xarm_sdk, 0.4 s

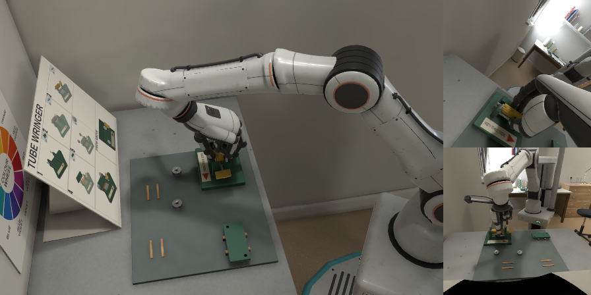R 607 4 79, 0 -1 -100, -82 -57 1, 18, tips 21 46 176, 33 86 178, 9 85 178, -15 61 80, -31 60 73. Base. Camera 251 732 934, 30 -63 -72, -91 -41 -2
arm.set_servo_cartesian([607.2, 3.9, 79.5, 179.7, -0.5, -55.3])
arm.set_gripper_position(112)
arm.move_thumb(20.7, 46.4, 176.5)
arm.move_index(32.9, 86.0, 177.6)
arm.move_middle(9.0, 85.3, 177.6)
arm.move_ring(-14.5, 61.0, 79.5)
arm.move_little(-31.4, 59.9, 72.6)
base.move(0.0, 0.0, 0.0)

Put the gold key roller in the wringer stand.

arm.set_servo_cartesian([606.5, 4.1, 78.7, 179.7, -0.5, -55.8])
arm.set_gripper_position(143)
arm.move_thumb(20.9, 43.1, 176.9)
arm.move_index(33.1, 88.8, 178.0)
arm.move_middle(9.3, 88.2, 177.9)
arm.move_ring(-14.8, 61.5, 79.2)
arm.move_little(-30.7, 59.8, 72.7)
